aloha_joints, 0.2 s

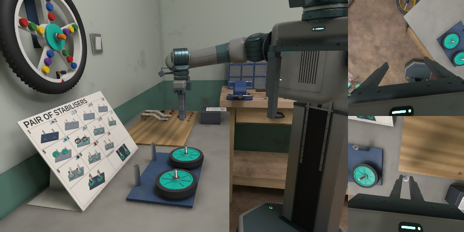R joints 70 63 -70 132 85 -98 111, 447 -317 133, -1 0 -100, -70 -72 1, 23. L joints 107 52 -89 107 104 -100 71, 563 299 304, 0 0 -100, 26 -97 0, 128. Torso joints 678. Base. Camera 978 519 442, -48 -83 -29, -86 51 -4
[1.865, 0.904, -1.561, 1.864, 1.811, -1.747, 1.242, 1.00, 1.230, 1.106, -1.215, 2.297, 1.491, -1.711, 1.930, 0.18, 0.678, 0.000, 0.000, 0.000]

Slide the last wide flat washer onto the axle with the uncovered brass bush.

[1.865, 0.905, -1.560, 1.864, 1.812, -1.747, 1.242, 1.00, 1.266, 0.894, -1.234, 2.201, 1.470, -1.759, 2.035, 0.14, 0.678, 0.000, 0.000, 0.000]
